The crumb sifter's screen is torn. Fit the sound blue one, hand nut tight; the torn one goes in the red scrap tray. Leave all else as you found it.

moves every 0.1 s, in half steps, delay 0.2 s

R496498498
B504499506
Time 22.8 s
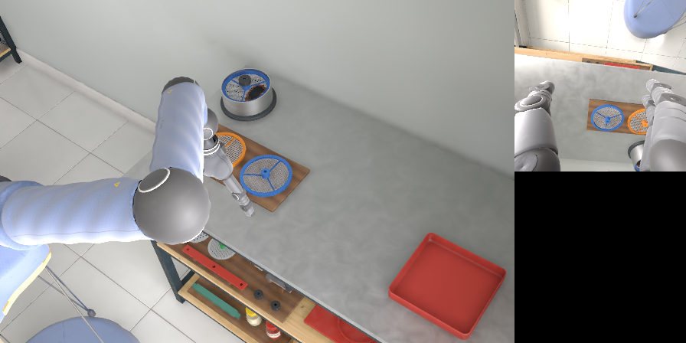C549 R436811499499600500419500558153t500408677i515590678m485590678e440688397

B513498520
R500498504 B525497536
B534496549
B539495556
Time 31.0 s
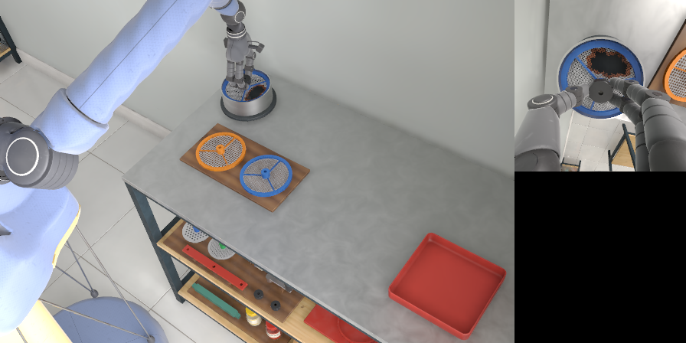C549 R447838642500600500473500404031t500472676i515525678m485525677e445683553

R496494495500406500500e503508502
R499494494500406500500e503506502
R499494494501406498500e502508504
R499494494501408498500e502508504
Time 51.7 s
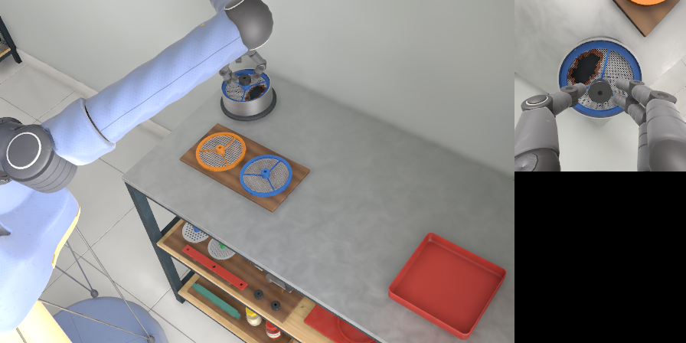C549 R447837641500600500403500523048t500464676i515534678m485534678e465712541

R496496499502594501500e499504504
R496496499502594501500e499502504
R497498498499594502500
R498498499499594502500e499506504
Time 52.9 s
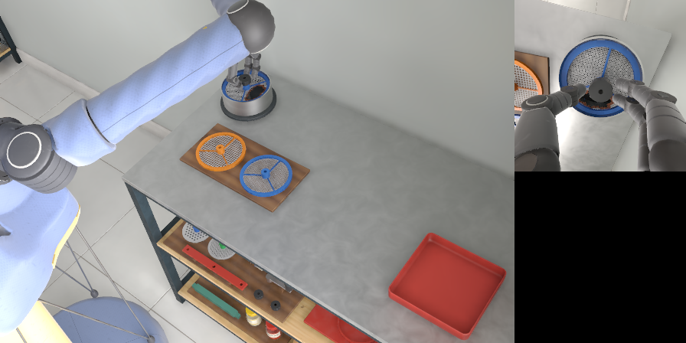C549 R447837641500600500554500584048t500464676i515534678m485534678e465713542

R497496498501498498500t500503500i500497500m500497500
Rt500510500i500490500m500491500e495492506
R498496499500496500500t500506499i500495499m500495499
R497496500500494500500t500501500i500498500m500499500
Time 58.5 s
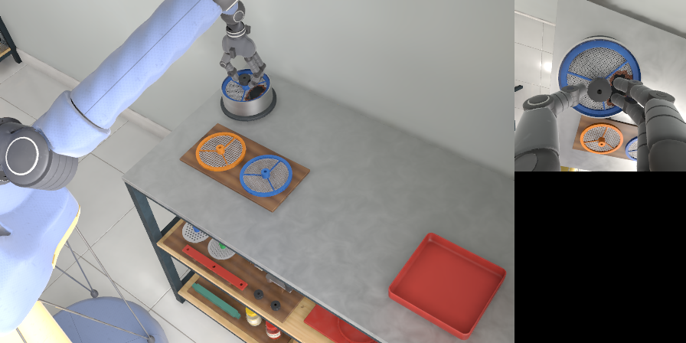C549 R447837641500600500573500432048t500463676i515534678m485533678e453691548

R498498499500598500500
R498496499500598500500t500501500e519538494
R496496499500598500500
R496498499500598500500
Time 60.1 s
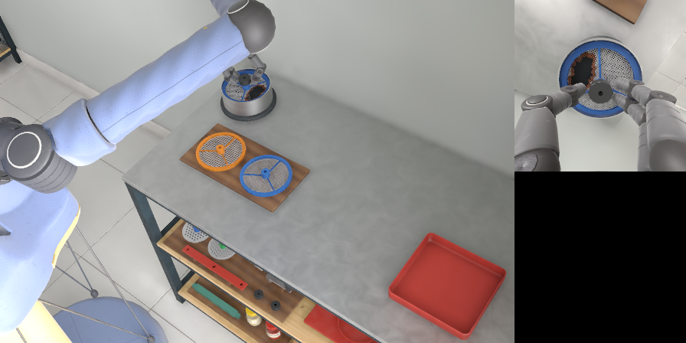C549 R447837641500600500417500556048t500464676i515534678m485534678e465712541

R498496499500594500500
R497496500500594500500e499504504
R497498498502594501500e498504506
R497496498502594501500
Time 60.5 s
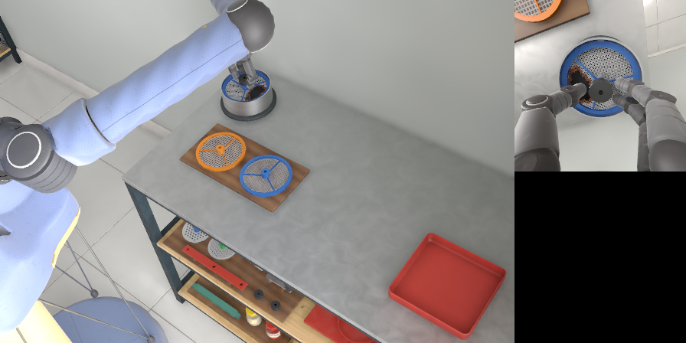C549 R447837641500600500476500597048t500464676i515534678m485534678e465713542

R497496498500594500500e500506503
R498496499500588500500e497500508
R497496500500556500500
R496498499500520500500
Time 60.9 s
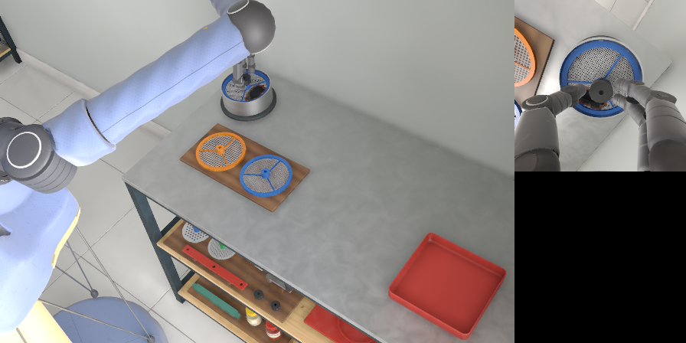C549 R447836641500600500545500589048t500464676i515534678m485534678e465712542

hold
R498496499
Rt500503500i500497500m500498500
Rt500510500i500495500m500491500e498498503
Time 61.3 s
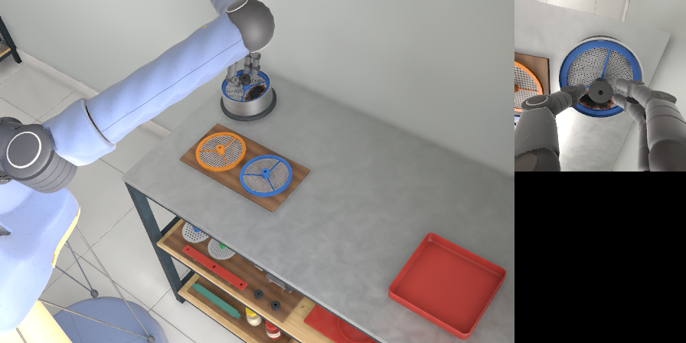C549 R447837641500600500553500585048t500464676i515534678m485534678e465713542

R496496499500498500500e494488505
R496496499500496500500t500504500i500495500m500496500e495494506
R498496499500496500500t500498500i500495500m500501500e499498502
R498498499500494500500t500501500i500499500e499504504
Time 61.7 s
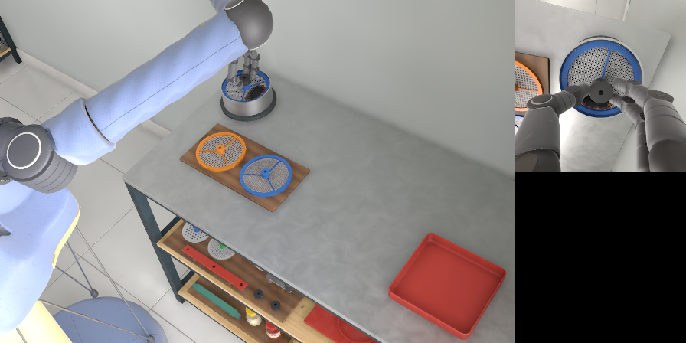C549 R447837641500600500552500586035t500471677i515529678m485527678e464711542

R498496499500488500500t500510497i500495498m500493498
R498496499500458500500t500518494i500489496m500487496
R498496499501424498500m500488497
R498494499501408498500t500518494i500489497m500488497
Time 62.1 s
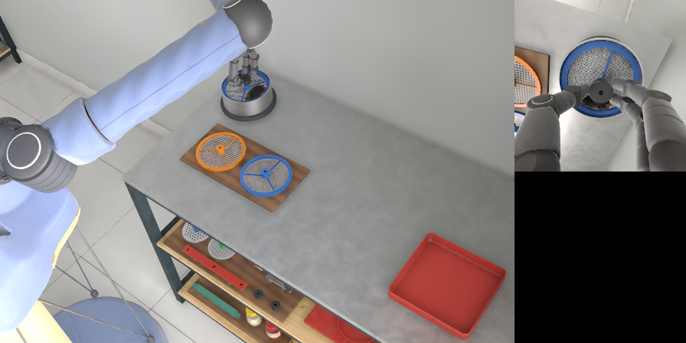C549 R447837641500600500537500593032t500472676i515526677m485526677e463709542

R497494500500404500500t500520493i500488496m500486496e488480509
R497494500500404500500t500522492i500486496m500484495
R497494500501406498500e487480510
R497494500501404498500t500521492m500485495
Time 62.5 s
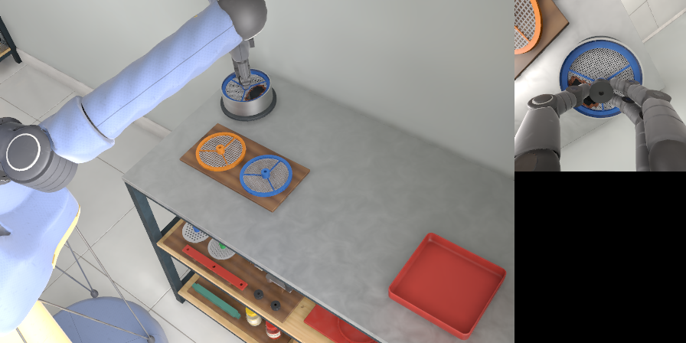C549 R447837641500600500466500594031t500473676i515526677m485526677e461703544

R496494499498404499500t500520493i500487496e485480514
R496494499498402499500
R496494499500400500500
R494494498500402500500t500519493i500488496m500486496
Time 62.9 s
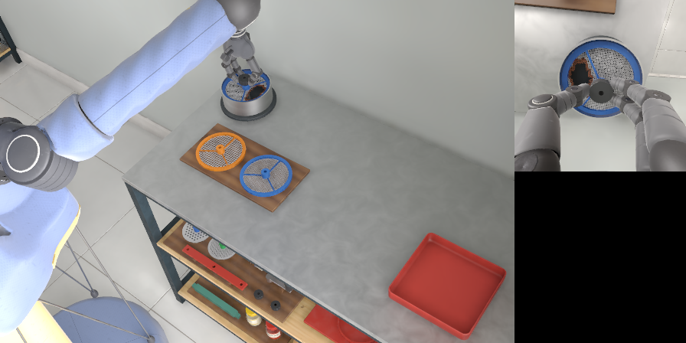C549 R447837641500600500411500546031t500473676i515526677m485526677e457697546

R495494496501400498500
R495494496501400498500e481478516
R495494496500402500500
R495494496500402500500
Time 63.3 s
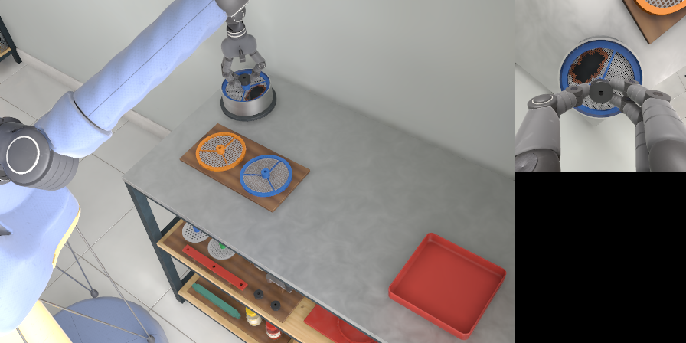C549 R447837642500600500407500462031t500472676i515525677m485525677e452690548

R495494496500400497500i500489497m500487496
R495494496500402497500e474480521
R496494495500404500500e486492512
R496494495500404500500t500519494e495500506
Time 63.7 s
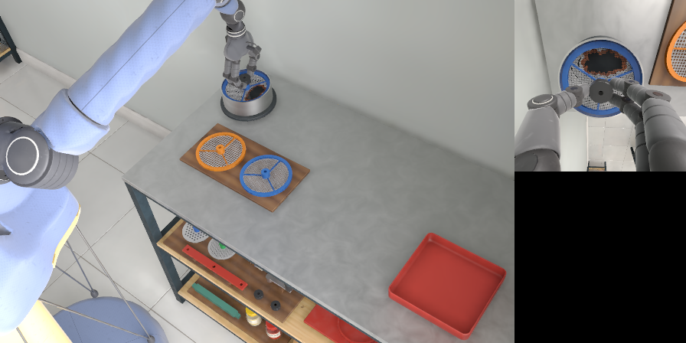C549 R447837642500600500451500413031t500472676i515525677m485525677e446683552

R498494493500406500500e499504504
R498494493500406500500e502506504
R496494495500406497500t500518493i500491497m500489496e502508504
R496494495500406497500e502508504
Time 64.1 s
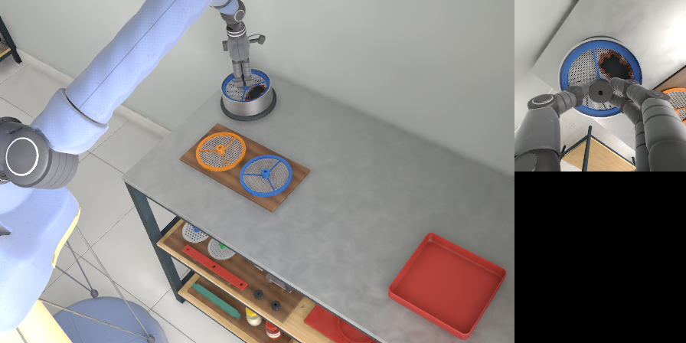C549 R447837642499600500523500403031t500471677i515525677m485525677e445682552

R499492494500406500500t500517494i500492498m500490497e502506504
R499492494500406500500t500518494e502506504
R499496494498406499500t500518494i500490497m500488496e502508504
R498498496498408499500e504510505
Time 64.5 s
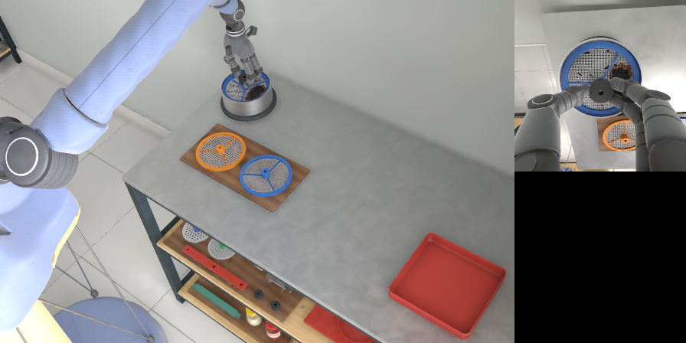C549 R447836642500600501582500443031t500472676i515525677m485525677e445682552

R500498497500410500500e502508504
R501496496500440500500e502508504
R499496494498478499500
hold
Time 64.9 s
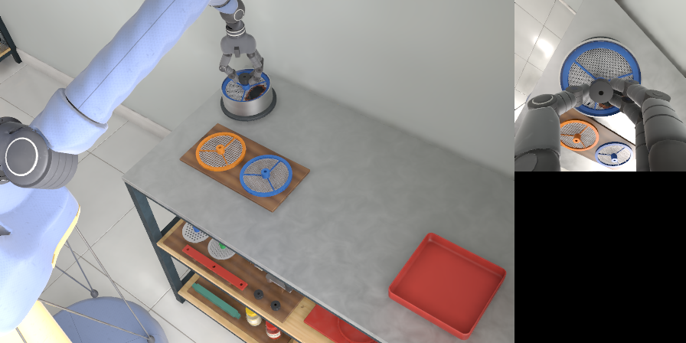C549 R447836642499600500600501501031t500472676i515525677m485525677e445682552

hold
R500490497e510512497
R500480497e516514489
R500470497500500500500e519514484
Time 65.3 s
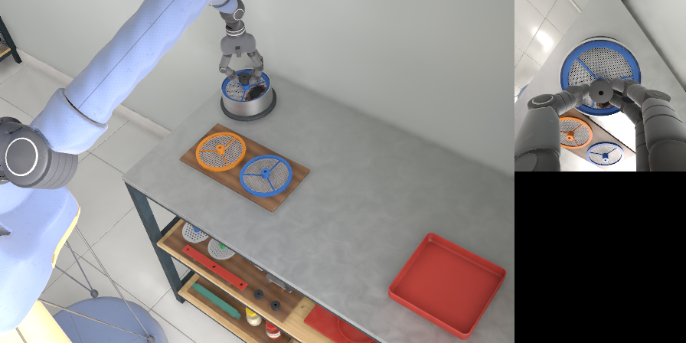C549 R447835642500600500600500503031t500472676i515525677m485525677e446682552

R501464496e523516480
R506460485t500511496i500494498m500491497e526514469
R516460472t500511497e522504464
R535472449500504500500e525498449
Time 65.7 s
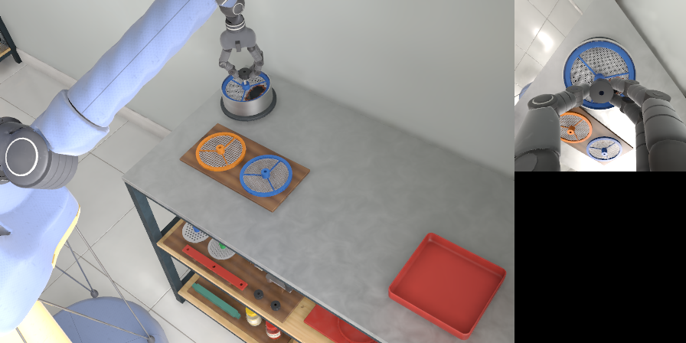C549 R448828640500600500600500504031t500473676i515526677m485526677e451683545

R554484428498506499500t500512496i500492498m500490497e532500434
R562494417498506499500e537508428
R563500415500506500500t500514496i500491498m500489497
R561510418500506500500t500513496i500492498m500490497
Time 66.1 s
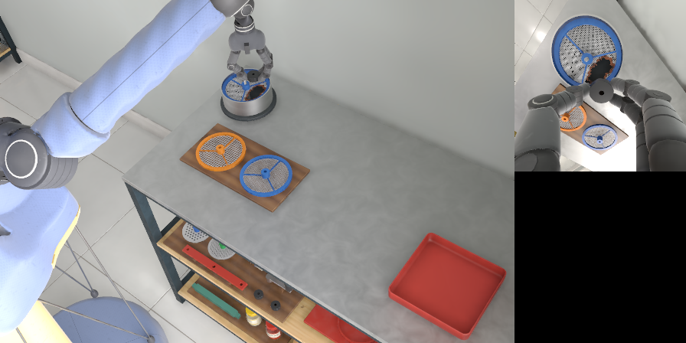C549 R459824626500600500600500500031t500473676i515526677m485526677e457683529

R556526422498506499500t500512496e522512451
R543554442498506499500m500489497
R525580464498506499500i500493498m500490497
R512596481498506499500t500513496i500491498m500489497
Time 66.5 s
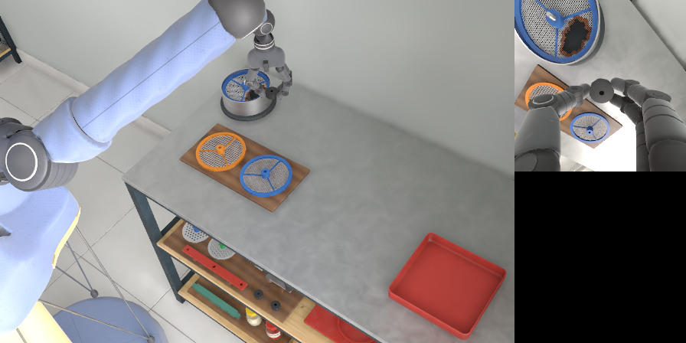C549 R472834609499600500600501495031t500473676i515526678m485526677e463686517

R502598494t500515495i500490497m500487496
R497580498t500517494i500489496m500486495e517558528
R495556496m500486496e514546518
R497532498t500516494i500489497
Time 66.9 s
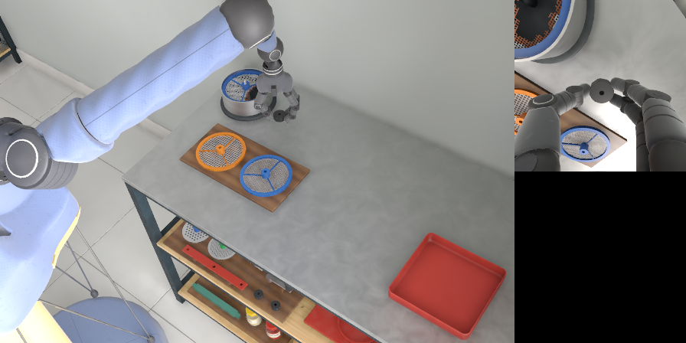C549 R473853608499600499600501493031t500473676i515526677m485526677e467697523

R496514499
Rt500514495i500491497m500488496
R498498499t500511497i500493498m500490497
hold
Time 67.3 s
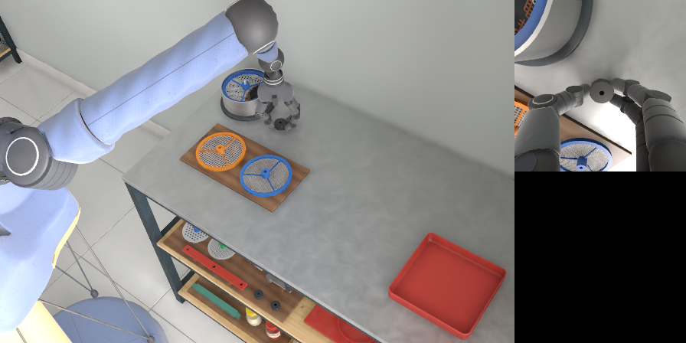C549 R473858607500600500600500493031t500473676i515526677m485526677e467700524

Ri500492498m500489497
Rt500512496
R498500499
R497504498
R496504499
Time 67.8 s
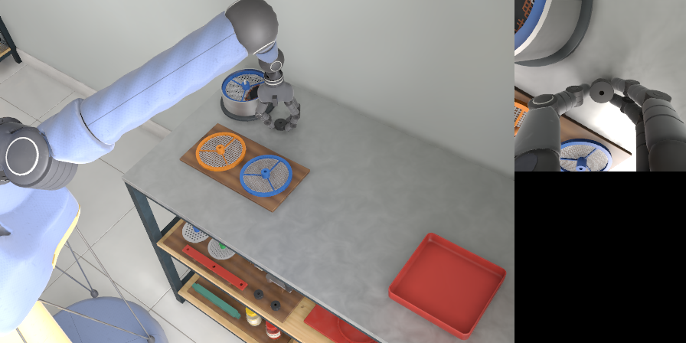C549 R473859607500600500600500493031t500473676i515526677m485526677e468700524

R498496499t500513496i500491498m500488497
Rt500514495i500490497m500487496
hold
hold
hold
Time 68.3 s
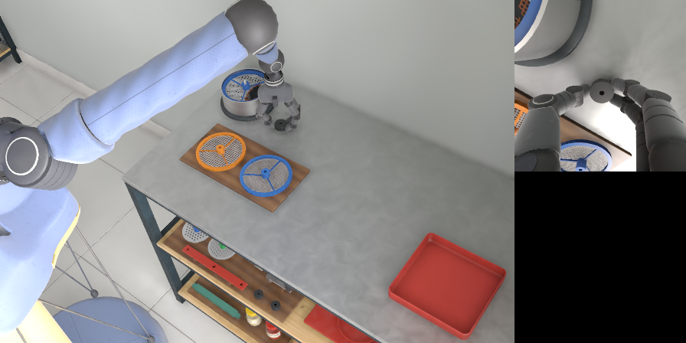C549 R473859607500600500600500493031t500473676i515527677m485526677e468700524

hold
R497496500500502500500t500511497i500492498m500489497
Rt500504499i500497499m500496499
Rt500499500i500501500m500501500
R497494498t500498500i500502500m500502500
R497480498t500497500i500503500m500503500
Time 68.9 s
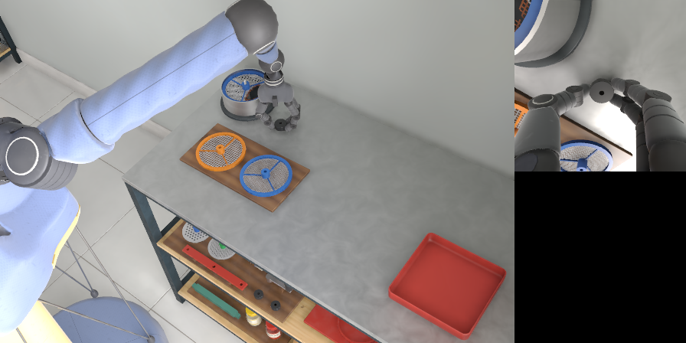C549 R473859608500600500600500492033t500472676i515527678m485527678e468700524

R498460499t500497500i500504500m500504500
R498438499t500494500i500505500m500505500
R496420499m500504500
R493408502500498500500e490462477
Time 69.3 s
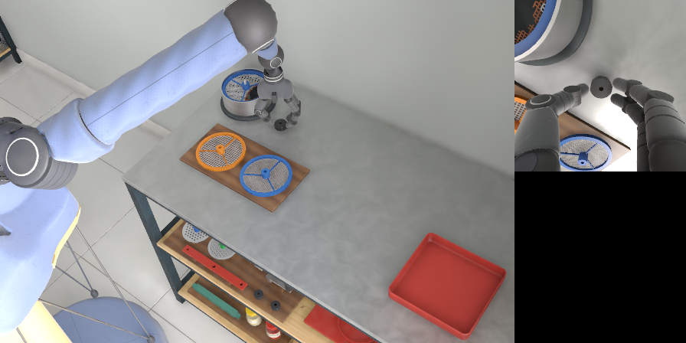C549 R473851607500600500600500492042t500468676i515532678m485532678e467696521

R490404510e486462485
R473420532498496499500i500501500m500501500e478464516
R455442556498494499500
R443472570497494500500
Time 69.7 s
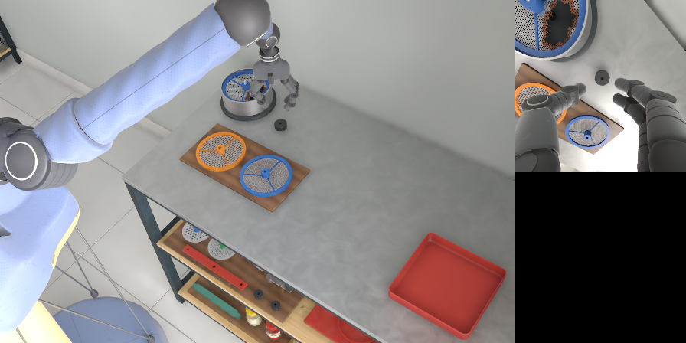C549 R469831612500600501600500495048t500464676i515534678m485534678e463686518

R437490578499494502500
R437498578500494500500
R435500574500494500500e474512575
R444498565502496501500e478514563
